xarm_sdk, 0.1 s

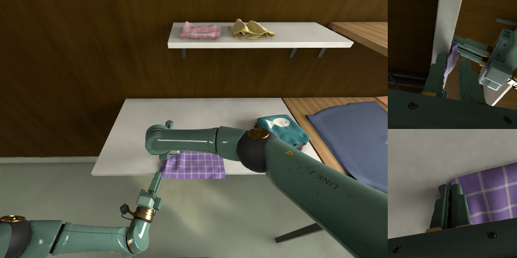R 529 111 777, 38 0 -93, 1 -100 0, 2. L 423 141 766, 98 -21 2, -2 -1 100, 19. Base. Head 0 48. Camera 155 0 1346, 67 0 -74, 0 -100 0
right.set_servo_cartesian([528.8, 111.0, 777.4, -179.9, -22.2, 0.4])
right.set_gripper_position(16)
left.set_servo_cartesian([422.6, 141.0, 765.9, 88.9, -1.0, 78.0])
left.set_gripper_position(146)
base.move(0.0, 0.0, 0.0)
head.move(0.1, 47.9)

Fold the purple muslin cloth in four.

right.set_servo_cartesian([528.8, 110.8, 776.9, -179.9, -22.3, 0.3])
right.set_gripper_position(3)
left.set_servo_cartesian([422.8, 141.0, 764.6, 88.9, -1.0, 78.0])
base.move(-0.1, 0.0, 0.0)
